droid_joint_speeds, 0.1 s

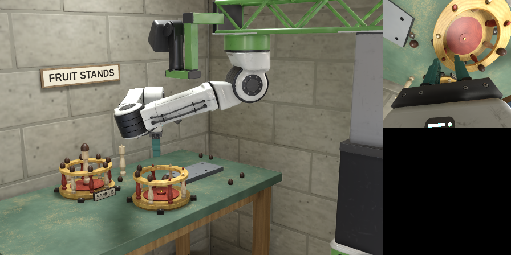R joints -54 73 87 105 -74 -97 -95, 762 -1 175, 0 0 -100, -72 70 0, 35. Torso joints 527. Base. Camera -462 1088 625, 67 -71 -21, -73 -69 -1

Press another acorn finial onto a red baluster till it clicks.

[0.42, -0.15, 0.05, 0.16, 0.15, -0.04, -0.36, 0.59, 0.002, 0.000, 0.000, 0.00]
